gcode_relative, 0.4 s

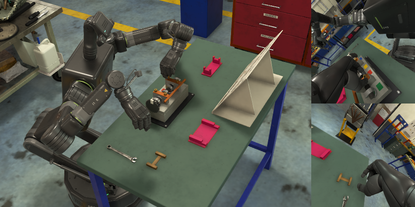R 424 -368 1052, 0 0 -100, 87 -49 0, 10, tips 15 29 125, 15 65 126, 6 44 74, -10 40 66, -21 39 59. L 436 37 993, 0 0 -100, 52 86 0, 1, tips 15 -36 123, 16 -58 125, 7 -45 62, -10 -43 56, -22 -41 51. Camera 797 -1372 2119, -22 71 -67, 97 23 -7

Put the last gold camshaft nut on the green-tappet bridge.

T1 G91 G1 X-0.1 Y0.3 Z0.1
T2 G91 G1 X-0.2 Y-0.2 Z0.6 A-0.1 B-0.5 C17.8 S1.1
T2 M100 (thumb) -1.8 12.0 3.7
T2 M100 (index) -1.9 -13.1 4.6
